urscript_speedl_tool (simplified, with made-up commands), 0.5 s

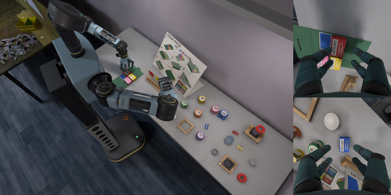R 57 1128 599, 10 100 0, -98 10 17, 53, tips 19 -35 131, 19 34 131, -19 34 131, -19 -34 131. L -245 1176 923, 5 99 -13, 59 8 80, 47, tips 19 32 131, 19 -31 131, -19 -31 131, -19 31 131. Base. Camera 1233, -7 87 48, 100 8 0

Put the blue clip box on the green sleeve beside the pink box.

right: speedl(in_tool([-0.009, 0.005, 0.045, -0.09, 0.12, -0.01]), a=5)
right: rq_move(134)
right: set_thumb([0.000, 0.000, 0.000])
right: set_index([0.000, 0.000, 0.000])
right: set_middle([0.000, 0.000, 0.000])
right: set_ring([0.000, 0.000, 0.000])
left: speedl(in_tool([-0.065, 0.096, 0.022, -0.18, 0.03, -1.46]), a=5)
left: rq_move(147)
left: set_thumb([0.000, 0.000, 0.000])
left: set_index([0.000, 0.000, 0.000])
left: set_middle([0.000, 0.000, 0.000])
left: set_ring([0.000, 0.000, 0.000])
set_base([0.000, 0.000, 0.000])
